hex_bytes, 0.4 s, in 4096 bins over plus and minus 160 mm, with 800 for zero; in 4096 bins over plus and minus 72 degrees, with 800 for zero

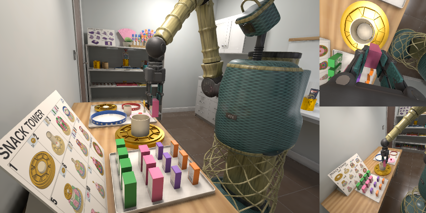R -15 200 770, 1 100 1, 94 -1 33, 31. Camera 400, 1 29 96, 100 -5 0

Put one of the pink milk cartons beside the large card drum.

8978447A38108037FFBE0
